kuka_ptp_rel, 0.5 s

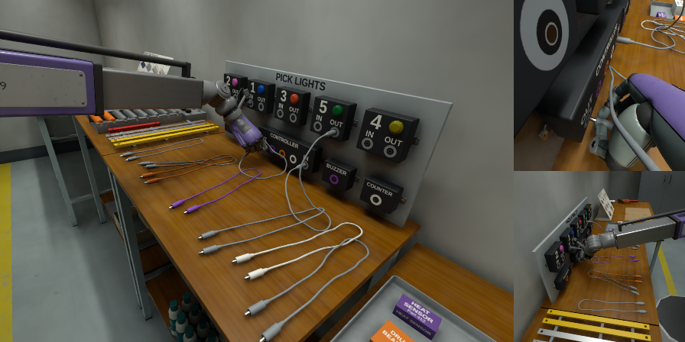R joints -15 81 249 -38 -68 133, 861 97 45, 54 12 -83, -7 -98 -19, 0, tips 14 37 104, 19 57 103, 7 32 69, -8 29 62, -17 31 55. Torso joints 693. Base. Camera 287 -509 390, 61 65 -46, 75 -66 6

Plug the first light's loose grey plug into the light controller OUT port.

PTP_REL {A1 0.01, A2 0.58, A3 6.4, A4 0.15, A5 -0.45, A6 -0.39}
SET_thumb({thumb_x 1.7, thumb_y 8.5, thumb_z -8.1})
SET_index({index_x 2.0, index_y -6.9, index_z -7.6})
SET_little({little_x 0.3, little_y 0.0, little_z 1.1})
SET_base({forward -0.3, left -0.1, turn_left 0.00})
